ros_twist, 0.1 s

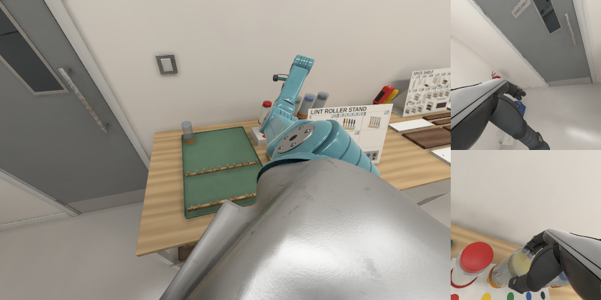R 210 -846 237, 1 0 -100, 30 -95 0, 54, tips 16 10 125, 22 80 126, 4 78 126. L 458 334 529, 0 0 -100, -100 0 0, 96, tips 15 12 123, 21 -106 124, 4 -106 125. Base. Head -58 46. Camera 78 -69 619, 37 -59 -72, -85 -53 0

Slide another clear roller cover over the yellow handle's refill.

right_twist: {linear: {x: 0.000, y: 0.000, z: 0.000}, angular: {x: 0.00, y: 0.00, z: 0.00}}
right_gripper: {position: 0.062}
right_thumb: {thumb_x: 0.000, thumb_y: -0.032, thumb_z: 0.000}
right_index: {index_x: 0.000, index_y: 0.043, index_z: -0.001}
right_middle: {middle_x: 0.001, middle_y: 0.062, middle_z: -0.001}
left_twist: {linear: {x: 0.000, y: 0.000, z: 0.000}, angular: {x: 0.00, y: 0.00, z: 0.00}}
left_gripper: {position: 0.096}
left_thumb: {thumb_x: 0.000, thumb_y: 0.000, thumb_z: 0.000}
left_index: {index_x: 0.000, index_y: 0.000, index_z: 0.000}
left_middle: {middle_x: 0.000, middle_y: 0.000, middle_z: 0.000}
cmd_vel: {linear: {x: 0.000, y: 0.000}, angular: {z: 0.00}}
head: {pan: 0.00, tilt: 0.00}
